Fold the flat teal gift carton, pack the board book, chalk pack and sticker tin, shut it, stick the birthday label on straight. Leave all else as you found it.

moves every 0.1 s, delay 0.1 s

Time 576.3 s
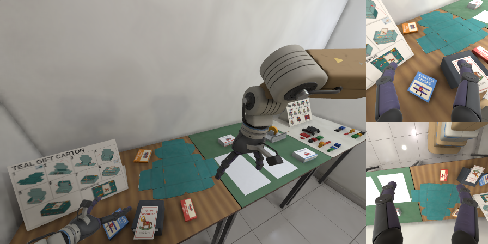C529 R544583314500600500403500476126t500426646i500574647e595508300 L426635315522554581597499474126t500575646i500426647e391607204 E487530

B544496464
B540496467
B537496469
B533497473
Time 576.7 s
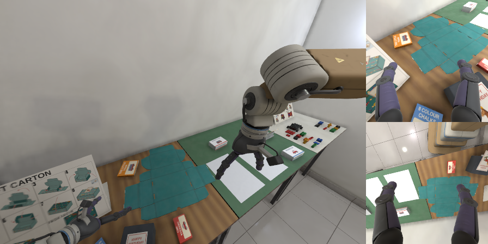C530 R544583314500600500403500476126t500426646i500574647e595508299 L426635315522554581597499474126t500575646i500426647e391607204 E487530

B528498477
B522498481
B517499486
B511499491
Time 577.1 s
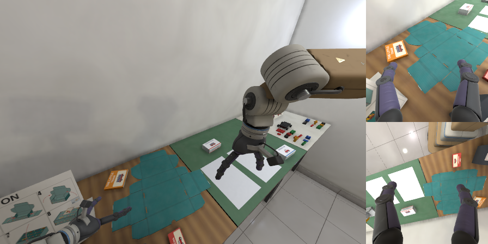C530 R544583314500600500403500476126t500426646i500574647e595508299 L426635314522554581597499474126t500575646i500426647e391607203 E487530

B506499496
hold
hold
hold
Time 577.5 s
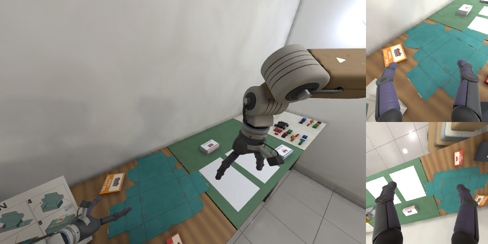C530 R544583314500600500403500476126t500426646i500574647e595508299 L426635315522554581597500474126t500575646i500426647e391607204 E487530

R499500500
R497503500500499501500
R492508500500498503500
R487513500500497505500
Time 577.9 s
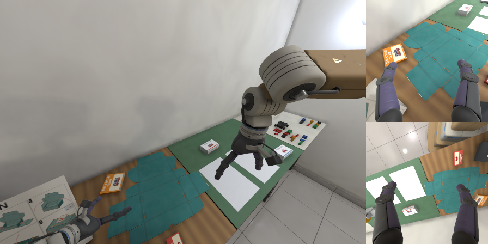C529 R543583315500600500403499476126t500426646i500574647e594508300 L426635315522554581597499474126t500575646i500426647e391607204 E487530

R482517501500497506500
R476522500500497508500e497523514
R470526497500497511500e498528515
R465529495500498514500e499533515
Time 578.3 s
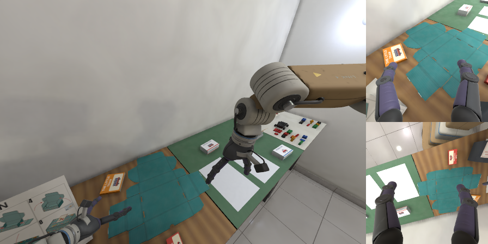C529 R535591315491600499405491472126t500426646i500574647e593514305 L426635315522554581597499474126t500575646i500426647e391607204 E487530

R461529492500499516500e499536514
R457529488498501518500e500543513
R455527486497504520500e502546510
R452525484496507522500e501551507
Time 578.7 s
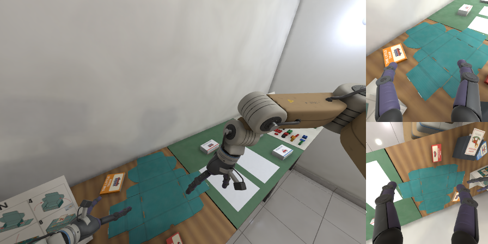C529 R518604312470595497409471471126t500426646i500574647e591529311 L426635315522554581597499474126t500575646i500426647e391607204 E487530

R453521482495511523500e504553502
R456516483494515524500e505555497
R460512486492519523500e506557492
R467509489490522522500e507556486
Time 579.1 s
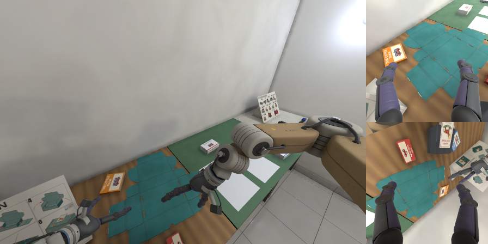C529 R497613305442581497420442487126t500426646i500574647e591550312 L426635315522554581597499474126t500575646i500426647e391607204 E487530

R472504496491524521500e509554482
R474493510495522523500e510552476
R476479529501520525500e510549472
R486474548502524525500e509546469
